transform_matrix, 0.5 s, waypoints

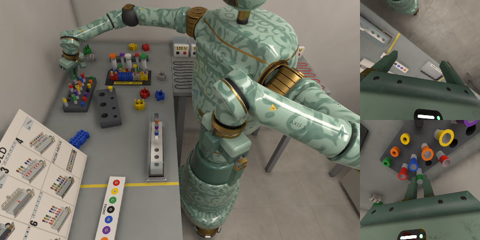R 556 -549 76, 13 -20 -97, 83 55 0, 15. L 356 329 327, 1 0 -100, 0 100 0, 110. Base. Camera 619 559 805, -38 -59 -72, -87 50 5
right matrix: -0.539 0.832 0.130 0.556 0.807 0.555 -0.203 -0.549 -0.241 -0.005 -0.971 0.076; gripper: 0.015
left matrix: -1.000 0.000 0.006 0.356 0.000 1.000 0.000 0.329 -0.006 0.000 -1.000 0.327; gripper: 0.110
base: 0.000 0.000 0.000

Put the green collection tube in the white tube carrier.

right matrix: -0.526 0.840 0.130 0.555 0.815 0.542 -0.205 -0.538 -0.243 -0.002 -0.970 0.201; gripper: 0.012
